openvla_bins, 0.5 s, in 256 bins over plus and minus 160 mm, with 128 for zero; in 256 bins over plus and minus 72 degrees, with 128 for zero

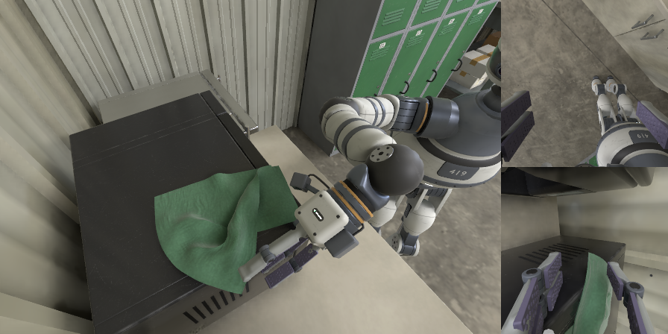R 18 153 376, -74 65 18, -50 -34 -80, 58. L 760 108 388, 3 64 77, -96 -20 19, 120. Camera 662, -3 -63 -77

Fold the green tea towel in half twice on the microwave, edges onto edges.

108 137 123 128 128 128 123 128 128 128 128 128 128 255
